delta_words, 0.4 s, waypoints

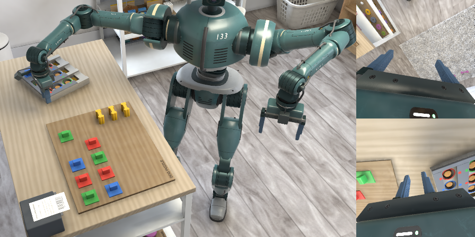R -516 1162 1387, -1 100 1, -57 -1 82, 30. L 358 1006 1041, 0 100 0, 97 0 -26, 110. Base. Camera 2092, 1 67 74, 100 -2 0

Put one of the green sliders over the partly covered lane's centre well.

R right 79 down 3 near 127 cw 6 B500500500
